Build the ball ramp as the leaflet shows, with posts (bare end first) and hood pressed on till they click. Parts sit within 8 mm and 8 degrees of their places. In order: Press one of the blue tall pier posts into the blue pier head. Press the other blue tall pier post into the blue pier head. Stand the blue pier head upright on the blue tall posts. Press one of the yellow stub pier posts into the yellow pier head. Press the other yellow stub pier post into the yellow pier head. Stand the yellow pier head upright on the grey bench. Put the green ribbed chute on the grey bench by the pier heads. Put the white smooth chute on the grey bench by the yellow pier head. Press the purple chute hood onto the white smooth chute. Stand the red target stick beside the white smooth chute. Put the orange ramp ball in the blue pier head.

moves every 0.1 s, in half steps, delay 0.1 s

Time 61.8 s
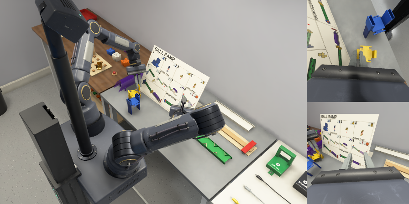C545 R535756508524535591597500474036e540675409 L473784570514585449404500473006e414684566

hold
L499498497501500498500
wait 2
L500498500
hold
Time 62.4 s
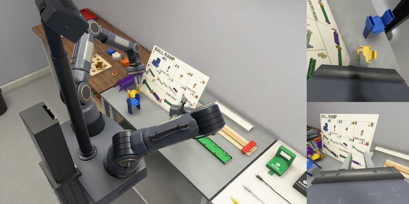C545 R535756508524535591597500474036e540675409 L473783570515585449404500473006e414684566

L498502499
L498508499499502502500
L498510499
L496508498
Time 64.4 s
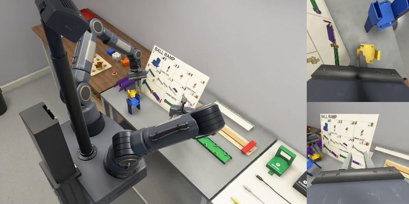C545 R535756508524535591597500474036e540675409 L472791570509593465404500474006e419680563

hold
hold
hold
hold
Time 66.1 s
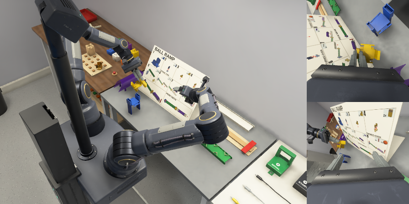C545 R532748521462557573581559496092e546685405 L478768569552578465417556501006e392675560

R493478526526482550500 L527454474507524447500e439564518
R493478526530480547500 L535454464508524446500e449576521
R493480521530482543500 L541456456506524445500
R485488519520488531500 L548458446507524447500
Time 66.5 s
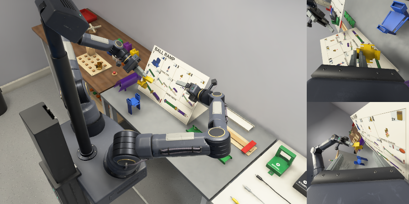C545 R531744527436523573552583519092e553711409 L484758563572554457448584518006e378688563

R475496518513492518500 L557458435508526446500
R481500510508496506500 L558460431508524446500
L558460431507524447500
R497498496500500500500 L558460429507524447500
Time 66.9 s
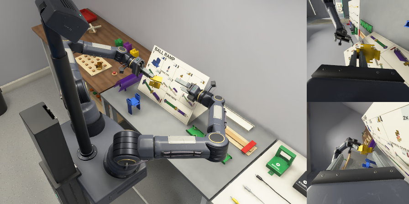C545 R528742531429504570537587532092e554723415 L496749550580525445490595529006e377708569

L554462431507524447500
L541470447505518460500
L527480462503512472500
R498498499 L512490481
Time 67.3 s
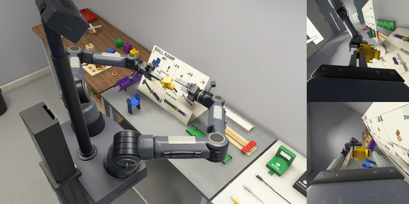C545 R528742530428504570537587532092e554723414 L508741537574500432530590532006e387729573

L501496494500500496500
hold
hold
R476504508
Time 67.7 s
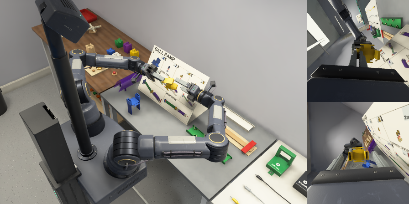C545 R528742531428504570537587532092e554723415 L509740534572495431537587532006e389733573

R454510519e500514518
R457510518500498500500e499516515
R475504509500498500460
R487500502500500500460
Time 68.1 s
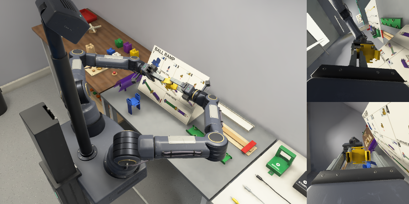C545 R521744534428504569536587532092e554725417 L509740534572495431536587532006e389733573

R496500500500500500460
R499500497
R499500497500500500460
R497498496500500500490
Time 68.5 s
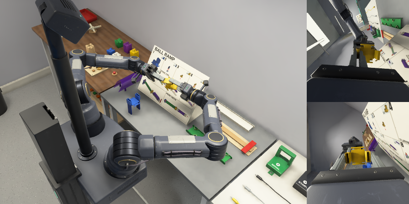C545 R520744534428504569536587532074e554725418 L509740534572495431537587532006e389733573

R497498496501500498490 L500498500500500500514
R499498497501500498490 L500498500500500500512
hold
hold
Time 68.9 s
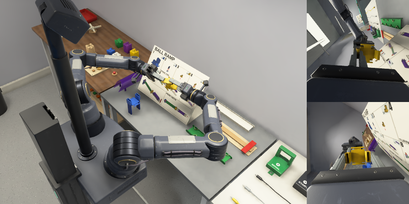C545 R520744534428505570537587532073e554725417 L509740534572495430537587532006e390733573

hold
R498498499
L494500499500500500512
L475504509
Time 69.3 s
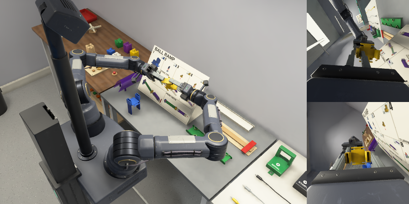C545 R520744534428505569537587532073e554725417 L510740535572495431537587532018e390733573

R500498496 L452510522496498503500
R506504480499496493500 L443508540484486510500
R511512465499492481500 L445504553471474517500
R506526449497486467500 L458500555462470521500
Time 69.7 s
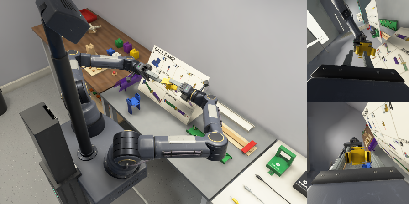C545 R520745533427506568538586533073e554724417 L501742540575494434532590529030e380733570

R494540438496480455500 L471500551460468520500
R489546434496478448500e496444478 L474500550459466522500e443500470
R489546434495478450500 L475498548462468521500
R490546432495478450500 L475500548462468521500
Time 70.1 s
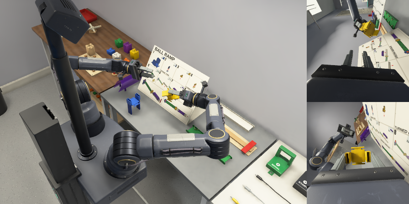C545 R520753520425532558559572537073e554713411 L493742552590491458512599505030e365732564

R492546433495478450500 L475500548462468521500
R494544434495478450500 L479500536469474516500
R495544432496476448500 L484500526478482511500
R496544435495478450500e478438491 L492500511490492506500
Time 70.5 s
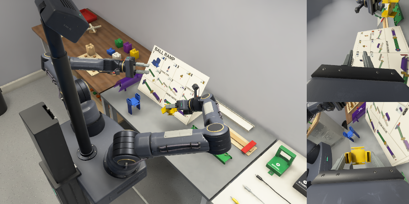C545 R518764506435561544575547546073e551699407 L488742562598497481499598479030e356728559

R497544433495478450500e475438492
R497542433495478450500e470434498
R498542436495478450500e467434507 L499498497
R499550445495482457500
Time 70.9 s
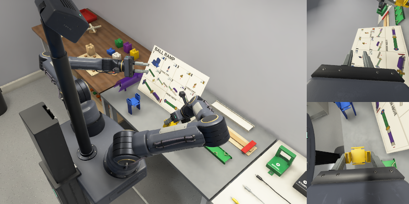C545 R518774491457584532579518559073e545684405 L487743564599499485497597474030e354726558

R500554457497486467500
R499544477498492483500
R498532490
R499516497
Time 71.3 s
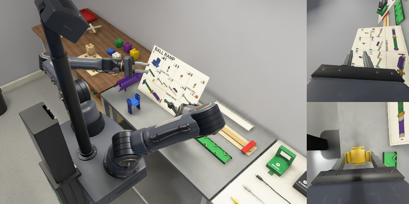C545 R518785483476593526574500567073e541677410 L487743564599499485497597475030e354726558

hold
hold
R499512502
R498526504503498499500
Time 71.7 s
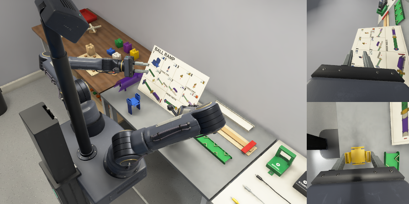C545 R518787482476593526574501567073e542678412 L487743564599499484497597475030e354726558

R499524502
R498512499500500500500
hold
R499500497
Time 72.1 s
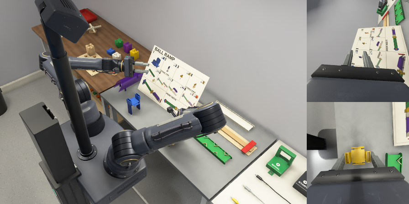C545 R518792483476593527574500567073e543680414 L487743564599499485497597475030e354726558

hold
hold
R498498499500500500515
hold
hold
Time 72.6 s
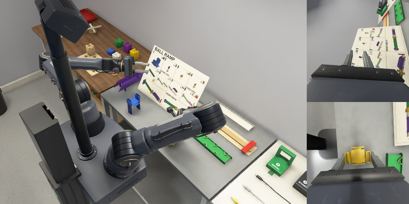C545 R517792483476593526574500567073e543680415 L487743564599499484497597475030e354726558

hold
R501496498
R502482496
R505464496500500500490e494488472
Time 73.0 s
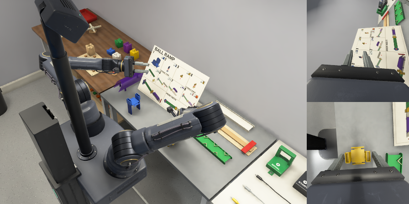C545 R518791483476593526574500567088e543680415 L487743564599499484497597475030e354726558

R526452493
R554454492502502501500
R587478493
R611506495504504502500
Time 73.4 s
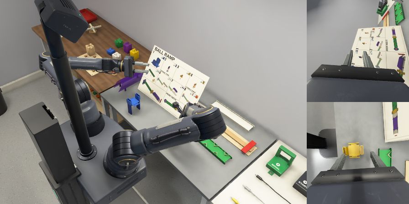C545 R526782482476593527574500567078e542678406 L487742564599499484497597475030e354726558

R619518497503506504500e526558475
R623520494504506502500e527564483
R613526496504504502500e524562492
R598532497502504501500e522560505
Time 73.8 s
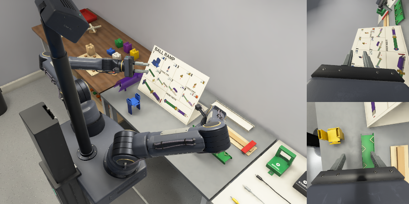C545 R553786481475592530577500564078e547689400 L487743564599499485497597475030e354726558

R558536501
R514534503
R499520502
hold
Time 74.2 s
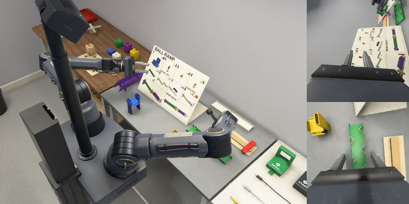C545 R563793482474592531578501563078e550699402 L487743564599499485497597475030e354726558

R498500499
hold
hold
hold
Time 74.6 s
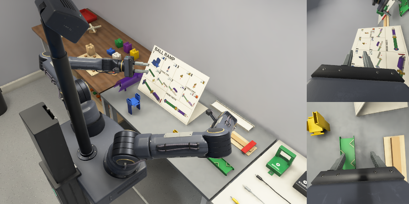C545 R563794482475592531578500563078e551700402 L487743564599499484497597475030e354726558

hold
hold
R498498461500502500500
R500498423501504498500
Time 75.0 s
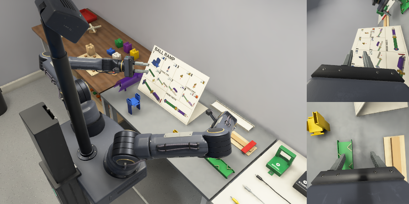C545 R563794481475592531578500563078e551700402 L487743564599499484497597475030e354726558

R501498408503504499500
R497498419502504501500e480492435
R497500449
hold
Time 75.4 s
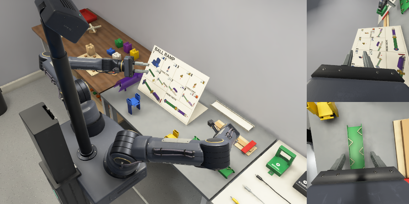C545 R563793463476592532580499560078e546696388 L487742564599499484497597475030e354726558

hold
hold
hold
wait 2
R496524498
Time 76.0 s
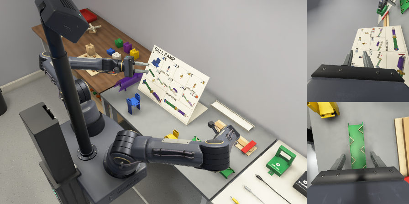C545 R563794463476592532580500560078e546696387 L487743564599499484497597475030e354726558

R496544500
R496540500
R497522501498500499460
R498508499498500499460
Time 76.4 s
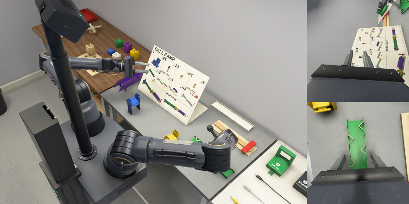C545 R562801463476592532580500560078e547700388 L488743564599499484497597475030e354726558

R498502499500500500460
R498498499500500500460
R498498499500500500460
R498498499500500500490
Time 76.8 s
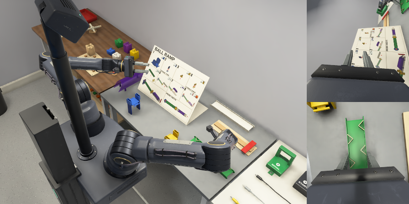C545 R562802463476592532580500561053e548700389 L487742564599499484497597475030e354726558

R499494497500500500490
R499474497500500500490
R498448499e488472489
R482420509502498501500
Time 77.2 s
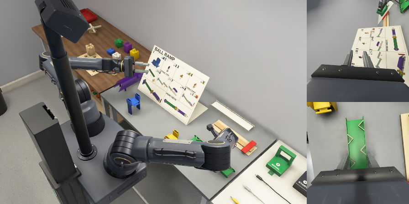C545 R562798463476592532580500560053e547699388 L488743564599499484497597475030e354726558

R463406524504498502500
R439408543504498505500
R421426556504498505500e485454517
R405450565506498505500e493470526
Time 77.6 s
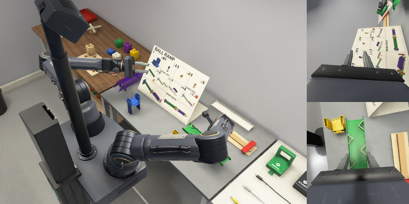C545 R552779470474591533579500561053e542686388 L487742564599499484497597475030e354726558

R398472571508496506500e501482537
R397484572508496506500e506490548
R393488575508496506500e509492557
R394488573508498506500e509494565
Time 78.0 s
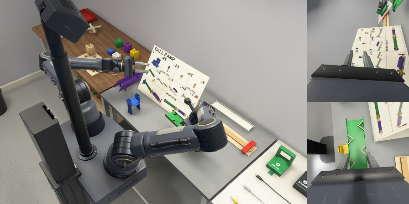C545 R530773486469588537577500563053e542681396 L487743564599499485497597475030e354726558

R398490571508498506500e506494571
R394490573508496506500e502492582
R397488572508496506500e495492588
R397490573508498506500e487488595
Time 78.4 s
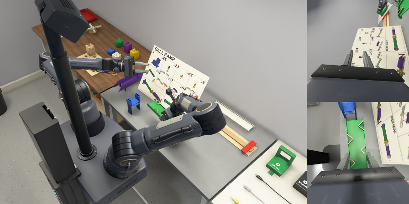C545 R507771502464584541576500565053e543679412 L487743564599499485497597475030e354726558

R400492570506498505500e481490596
R427506550505498503500e484500578
R461518527
R485514508502500501500
